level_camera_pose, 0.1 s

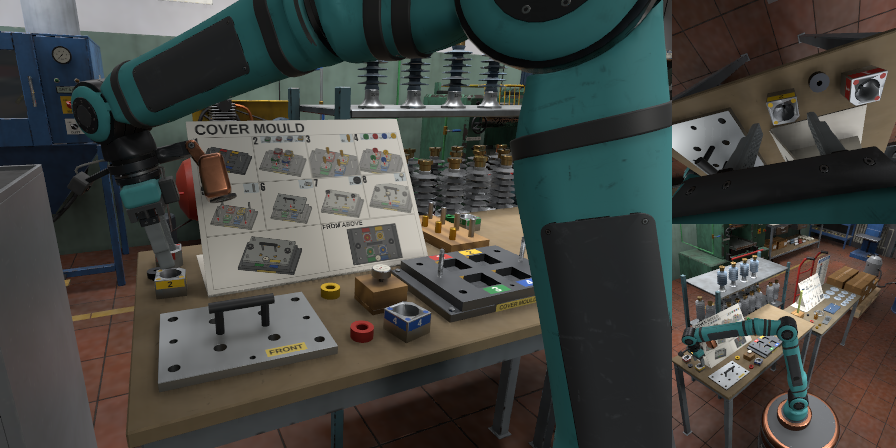R -267 244 622, 19 98 7, -33 0 94, 63. Base. Camera 315, 0 30 95, 100 -1 0
R433561406519598507467500594063 B500500500

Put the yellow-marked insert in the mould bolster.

R433564406520598506469500595063
